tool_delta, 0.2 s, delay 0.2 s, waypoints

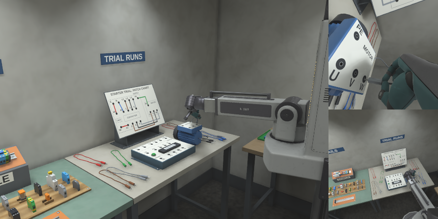R 220 500 1638, 63 71 33, -42 -5 91, 0, tips 15 43 101, 19 55 103, 7 33 71, -8 29 64, -17 31 57. Base. Camera 667, 0 26 97, 100 1 0

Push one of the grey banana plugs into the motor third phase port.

R505499501500500500500t503502500i501494497m500500500r500500500l501500501 B500500500
